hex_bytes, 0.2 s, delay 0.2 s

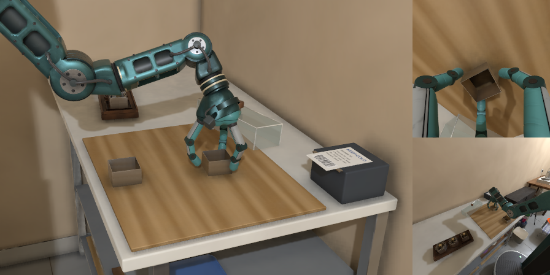R 36 503 1027, 0 100 0, -72 0 69, 76, tips 0 -47 152, 40 23 152, -40 23 152. Camera 541, 1 40 91, 100 -2 0

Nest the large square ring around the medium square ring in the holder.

8008008008008008009AA8007E48018118008017FC800801
